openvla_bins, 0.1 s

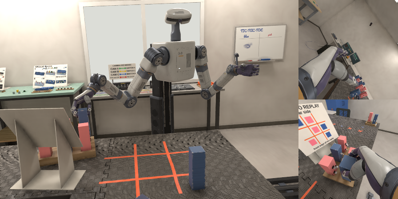R -349 75 1175, 20 92 -33, -96 11 -26, 42, tips 16 18 125, 21 75 126, 4 74 125, -13 74 122, -28 69 109. L 585 -195 1339, -48 9 -88, -88 -7 47, 96, tips 15 12 123, 21 -106 124, 4 -106 125, -13 -107 122, -28 -104 102. Base. Camera 534, -5 -97 -25

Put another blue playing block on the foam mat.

128 128 128 128 128 128 71 128 124 130 128 130 129 128 129 128 128 128 128 128 128 128 128 128 128 128 128 128 255 128 128 128 128 128 128 128 128 128 128 128 128 128 128 128 128 128 128
